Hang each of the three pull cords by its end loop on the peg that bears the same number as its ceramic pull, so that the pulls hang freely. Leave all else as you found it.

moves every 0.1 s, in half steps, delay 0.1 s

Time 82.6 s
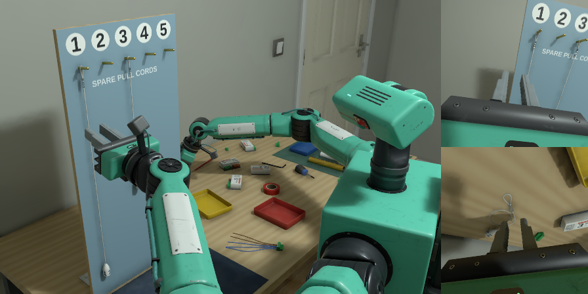C524 R455697627453588497506500400022e573639611 L438582453428482567568500573022e503607328

hold
hold
hold
hold
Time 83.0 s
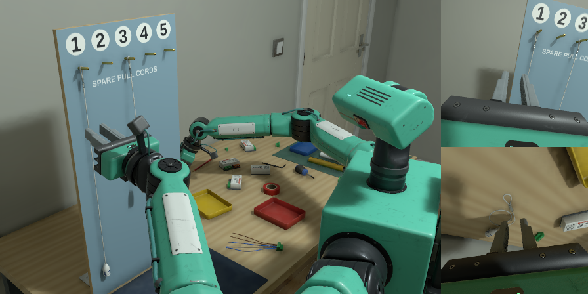C524 R455697627453588497506500400022e573639611 L438582453428482567568500573022e503607328

hold
hold
hold
hold
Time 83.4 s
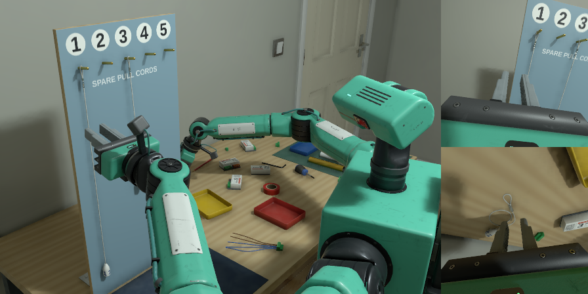C524 R455697627453588497506500400022e573639611 L438582453428482567568500573022e503607328

hold
hold
hold
hold
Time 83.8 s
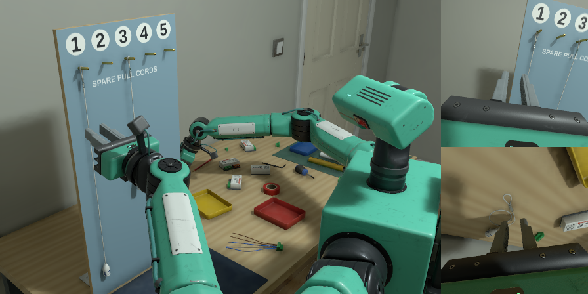C524 R455697627453588497506500400022e573639611 L438582453428482567568500573022e503607328

hold
hold
hold
hold
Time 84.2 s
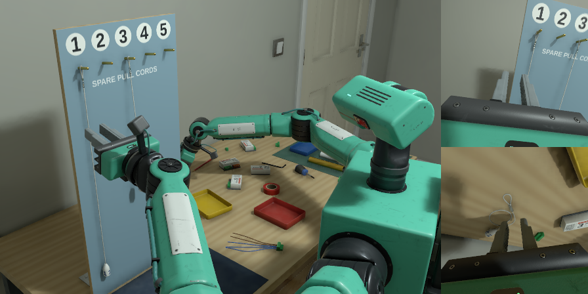C524 R455697627453588497506500400022e573639611 L438582453428482567568500573022e503607328

hold
hold
hold
hold
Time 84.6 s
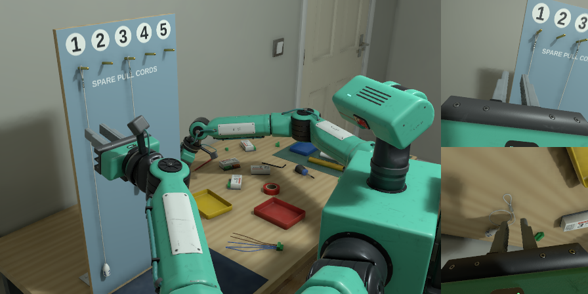C524 R455697627453588497506500400022e573639611 L438582453428482567568500573022e503607328

hold
hold
hold
hold
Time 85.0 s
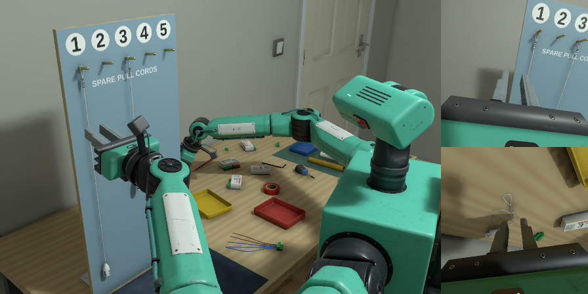C524 R455697627453588497506500400022e573639611 L438582453428482567568500573022e503607328

hold
hold
hold
hold
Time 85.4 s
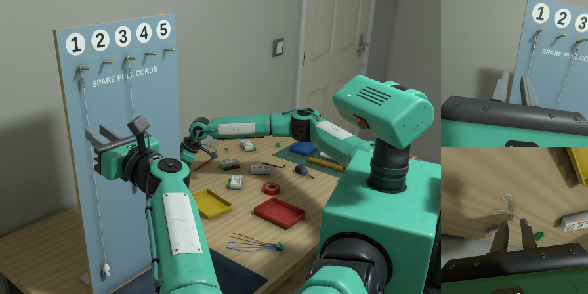C524 R455697627453588497506500400022e573639611 L438582453428482567568500573022e503607328

hold
hold
hold
hold
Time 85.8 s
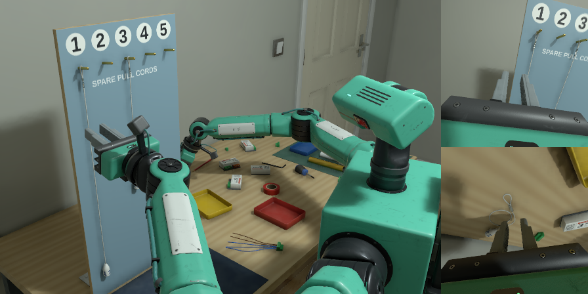C524 R455697627453588497506500400022e573639611 L438582453428482567568500573022e503607328

hold
hold
hold
hold
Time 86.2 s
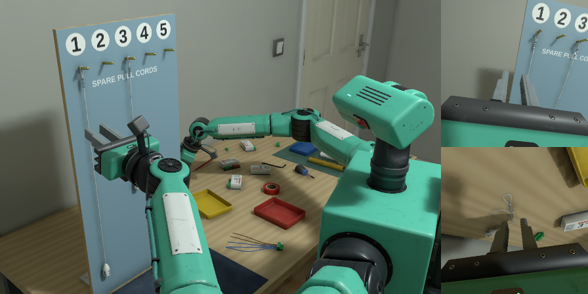C524 R455697627453588497506500400022e573639611 L438582453428482567568500573022e503607328

hold
hold
R500516500500496500500
R500532503500492500500
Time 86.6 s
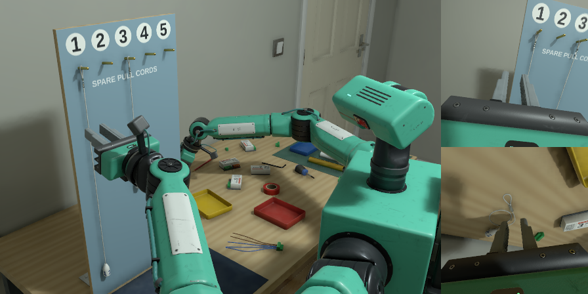C524 R455697627453588497506500400022e572640611 L438582453428482567568500573022e503607328

R500538503500492500500
R502532501500494500500
R502522501
R503514500
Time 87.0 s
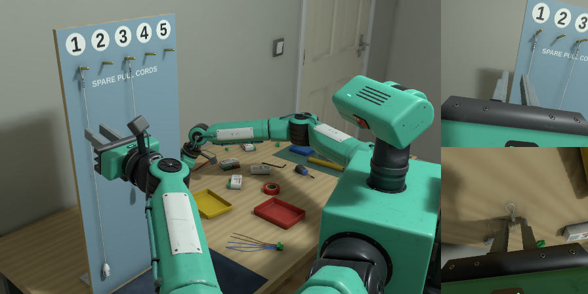C524 R455705628453588495511500401022e571644610 L438582454428482567568500573022e503607328

hold
R503504500
hold
hold
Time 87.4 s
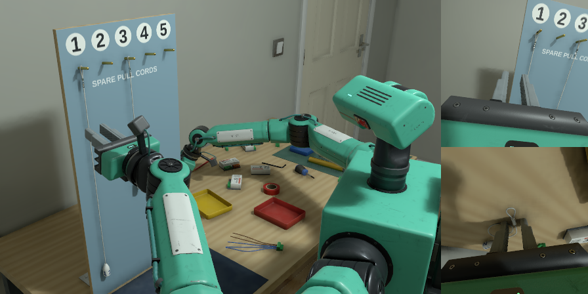C524 R455705628453588495511500401022e571644610 L438582453428482567568500573022e503607328

hold
R503504500498500499485
hold
hold
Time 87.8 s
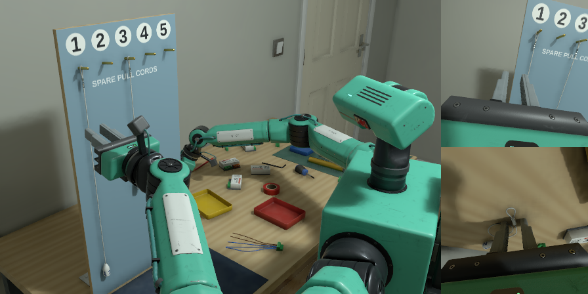C524 R455705628453588495511500401006e571644610 L438582453428482567568500573022e503607328

R501504496501500498500
R501500496
R498480499501500498497
R496452505503500500500
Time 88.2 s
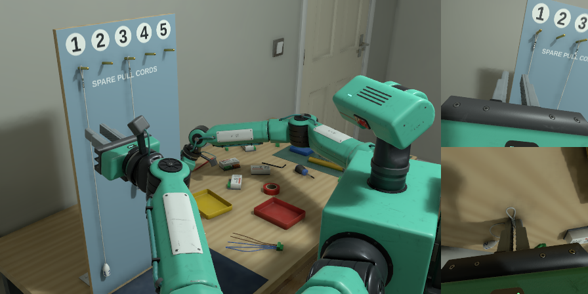C524 R455705628454588495511500401005e570643610 L438582453428482567568500573022e503607328

R491416516511498498500
R484396525517498498507
R477390531522498497500
R477394535526496495500
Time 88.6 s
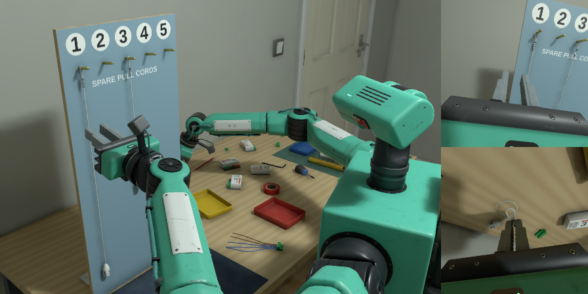C524 R452687632455589502512509401005e567634608 L438582453428482567568500573022e503607328

R474392538529496494500
R473390537529496494500
R474390535532494494500
R475390534533494492500
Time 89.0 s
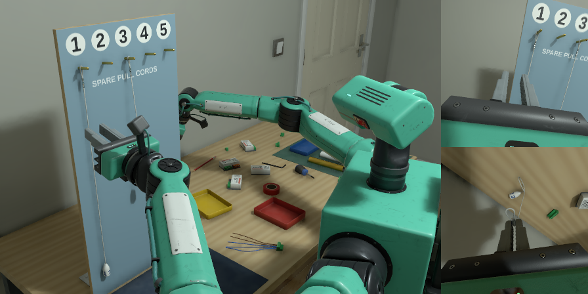C524 R446665640458589519516528405006e557622601 L438582453428482567568500573022e503607328

R476388529535492493500
R477386521534490495500
R486386509532486494500
R495386494530482493500
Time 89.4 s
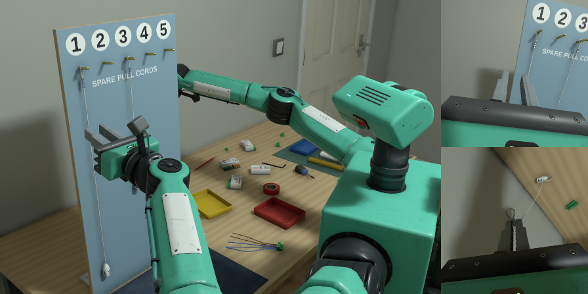C524 R441641645461584537524549416006e547612590 L438582453428482567568500573022e503607328

R509396467524478491500
R524410443518472489500e536444505
R539428424514468485500
R548446411509468484500
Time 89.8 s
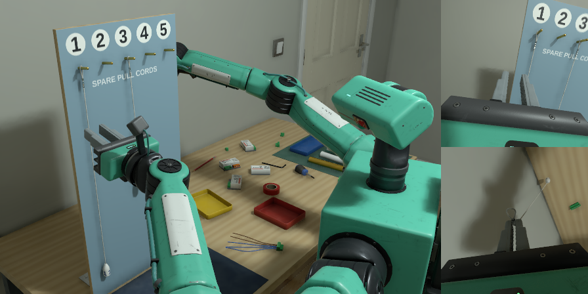C524 R443621637459580544542559432006e555600591 L438582453428482567568500573022e503607328

R551462404508468483500
R553470402506468482500
R554474400507470480500
R557478400510470480500
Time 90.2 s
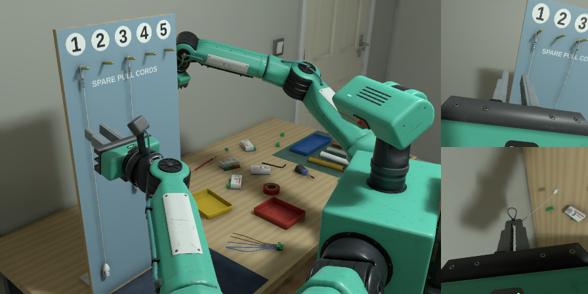C524 R453612616459582541564557448006e567593595 L438582453428482567568500573022e503607328

R557480400513470482500
R557480403516472485500
R557478403518472486500e532468494
R555476402520472490500
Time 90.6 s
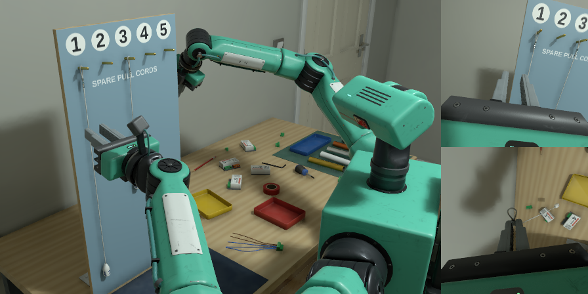C524 R465608596461582542579554470006e575587595 L438582453428482567568500573022e503607328

R553476402523472492500
R551474404525472493500
R547472403527472497500
R544468401527474500500
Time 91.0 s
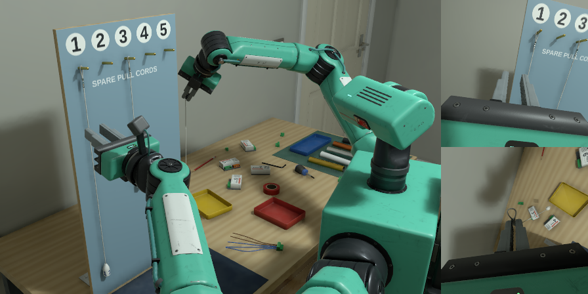C524 R476603575455575548585552497006e581580593 L438582453428482567568500573022e503607328

R539466400528474503500e511460471
R533464398526474505500e506458465
R525462396526474505500e498458459
R517460396526476505500
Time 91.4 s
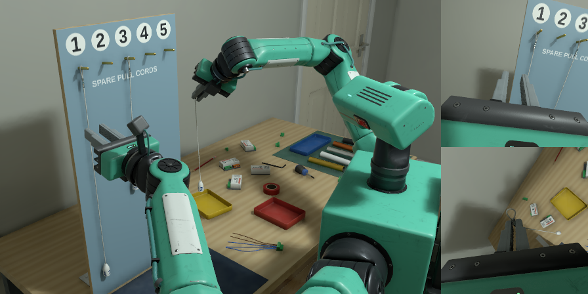C524 R483596554444563553582553524006e582571586 L438582453428482567568500573022e503607328

R506458395526478505500
R496456395525478503500
R485454396524478501500
R476454398523480499500e466464422
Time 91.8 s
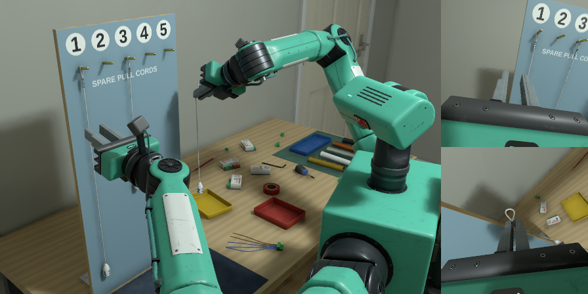C524 R483587531433551554574547547006e577563572 L438582453428482567568500573022e503607329

R468456402522480497500e463466415
R460456403524482495500
R451458409523484492500
R446460412523484489500
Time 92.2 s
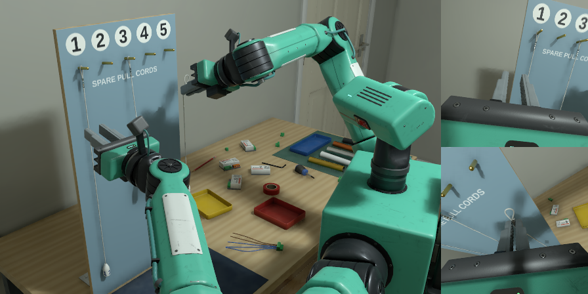C524 R475578509428545553569535564006e568557554 L438582453428482567568500573022e503607329

R440460416524486488500
R438460419525488486500
R434460421524488485500
R434464428522490484500
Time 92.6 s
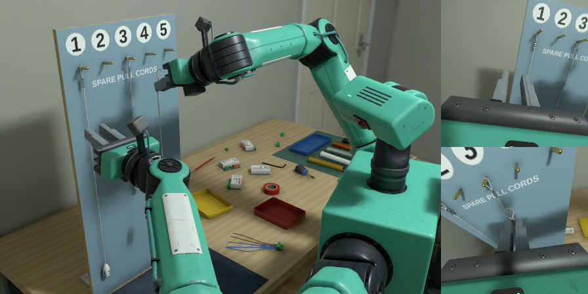C524 R462570491428543554565515574006e557557532 L438582453428482567568500573022e503607329

R446472445518494486500
R462480464513496492500
R484486485507498498500
R498494499
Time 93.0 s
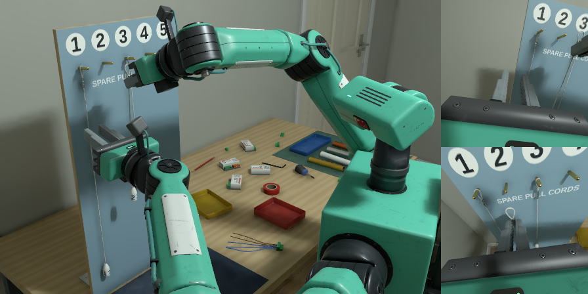C524 R451565480430544556563500578006e551561517 L438582453428482567568500573022e503607329

hold
R503498502
hold
hold
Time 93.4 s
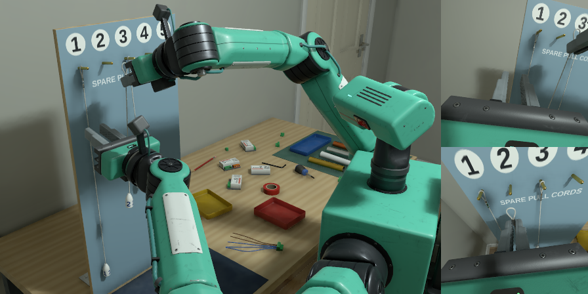C524 R451564480430543556563500578006e550561517 L438582453428482567568500573022e503607329

hold
hold
hold
hold
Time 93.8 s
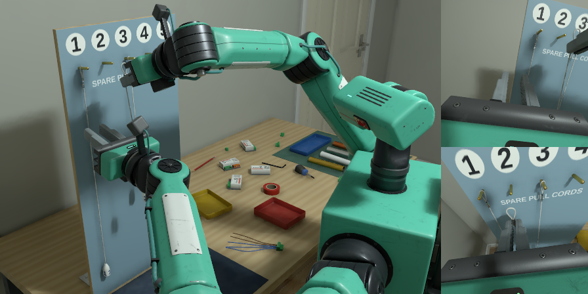C524 R451565480430543556563500578006e550561517 L438582453428482567568500573022e503607329

hold
hold
hold
hold
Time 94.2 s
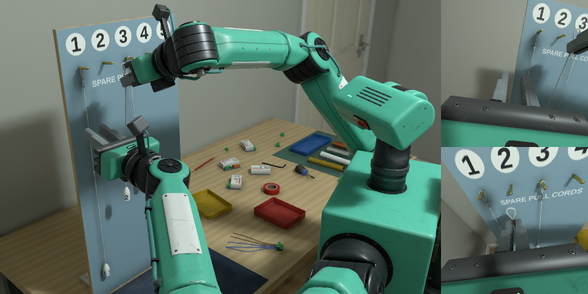C524 R451565480430543556563500578006e550561517 L438582453428482567568500573022e503607329

hold
hold
hold
hold
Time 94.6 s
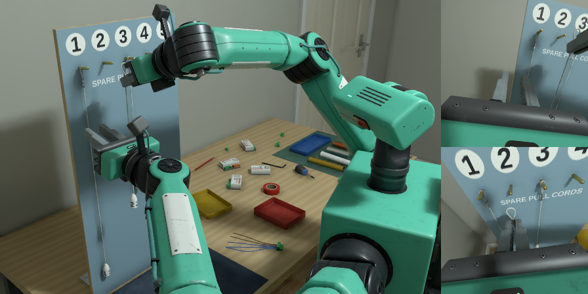C524 R451565480430543556563500578006e550561517 L438582453428482567568500573022e503607329

hold
hold
hold
hold
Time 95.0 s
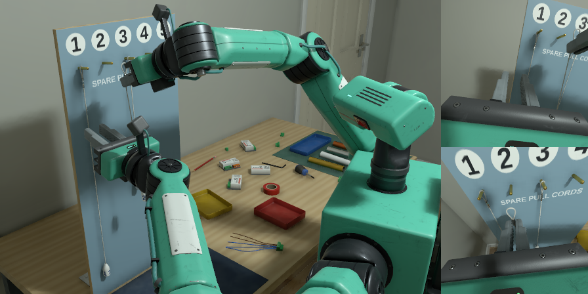C524 R451565480430543556563500578006e550561517 L438582453428482567568500573022e503607329

hold
hold
hold
hold
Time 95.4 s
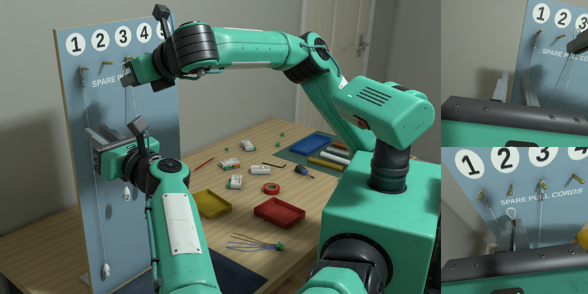C524 R451565480430543556563500578006e550561517 L438582453428482567568500573022e503607329

hold
hold
hold
hold
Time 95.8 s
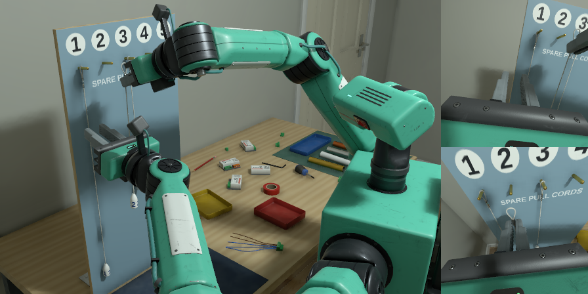C524 R451565480430543556563500578006e550561517 L438582453428482567568500573022e503607329

hold
hold
hold
hold
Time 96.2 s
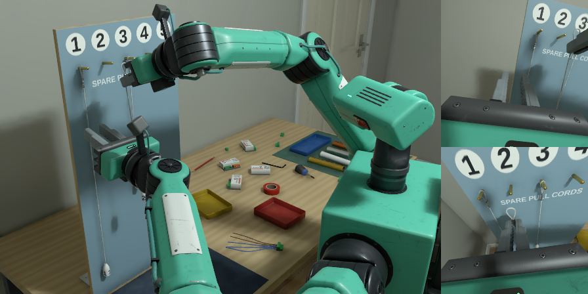C524 R451565480430543556563500578006e550561517 L438582453428482567568500573022e503607329

hold
hold
hold
hold
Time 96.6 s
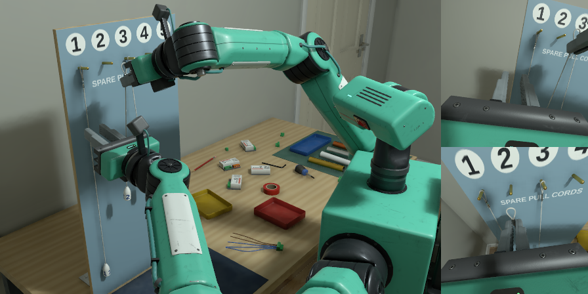C524 R451565480430543556563500578006e550561517 L438582453428482567568500573022e503607329

hold
hold
hold
hold
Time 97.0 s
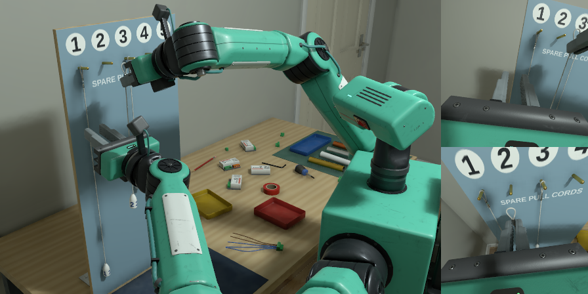C524 R451565480430543556563500578006e550561517 L438582453428482567568500573022e503607329

hold
hold
hold
hold
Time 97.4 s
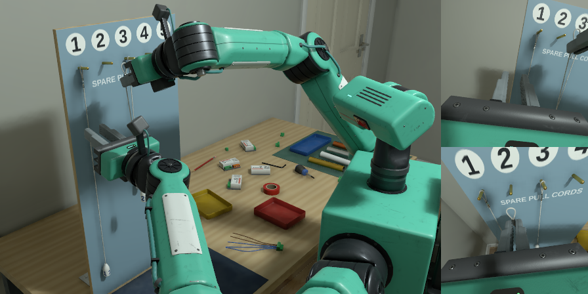C524 R451565480430543556563500578006e550561517 L438582453428482567568500573022e503607329

hold
hold
hold
hold
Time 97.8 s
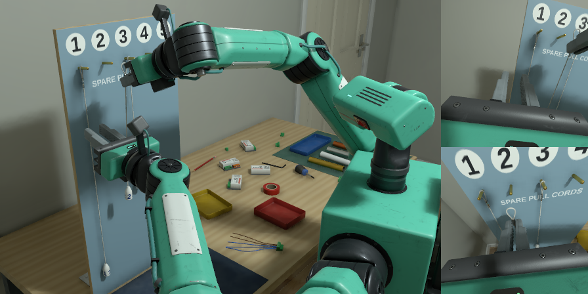C524 R451565480430543556563500578006e550561517 L438582453428482567568500573022e503607329

hold
hold
hold
hold
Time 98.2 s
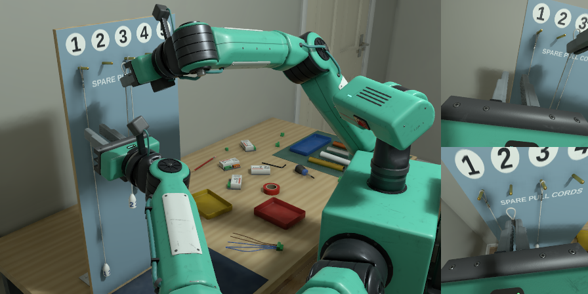C524 R451565480430543556563500578006e550561517 L438582453428482567568500573022e503607329

hold
hold
hold
hold
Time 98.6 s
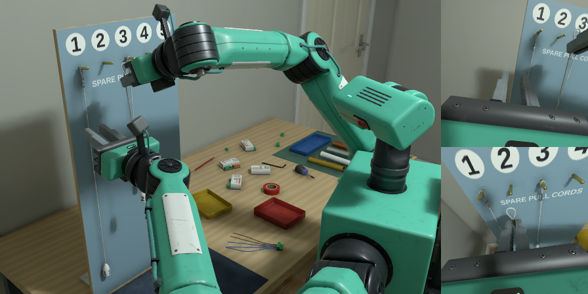C524 R451565480430543556563500578006e550561517 L438582453428482567568500573022e503607329

hold
hold
hold
hold
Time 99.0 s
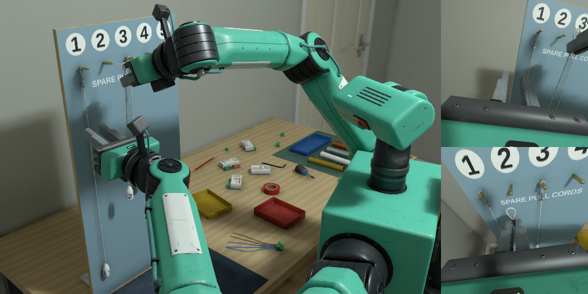C524 R451565480430543556563500578006e550561517 L438582453428482567568500573022e503607329

hold
hold
hold
hold
